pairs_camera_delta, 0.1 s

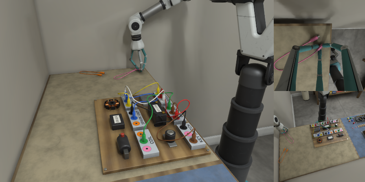R 22 -141 1346, 12 84 53, 95 6 -30, 14, tips 0 -9 199, 15 10 198, -11 8 200. Base. Camera 474, 0 -90 -44

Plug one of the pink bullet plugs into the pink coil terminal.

position x=-1 y=-14 z=-8 rotation rx=-0.1 ry=-0.1 rz=+0.1 grip=-4 thumb thumb_x=+0 thumb_y=-2 thumb_z=+1 index index_x=+0 index_y=-2 index_z=+0 middle middle_x=+1 middle_y=-3 middle_z=+0 | base forward=+0 left=+0 turn_left=+0.0
